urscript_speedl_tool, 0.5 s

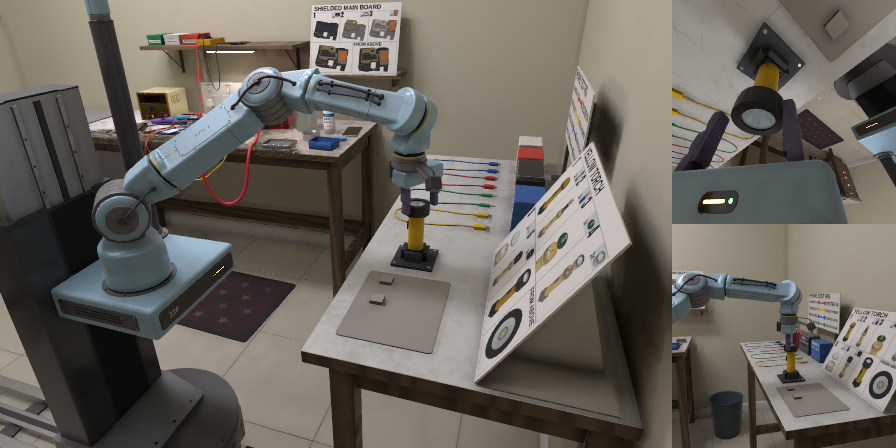R 132 401 888, 0 100 0, -83 0 -56, 68. Base. Camera 533, -2 44 90, 100 4 0

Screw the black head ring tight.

speedl(in_tool([0.000, 0.007, -0.017, 0.00, 0.00, 0.00]), a=5)
rq_move(16)
set_base([0.000, 0.000, 0.000])
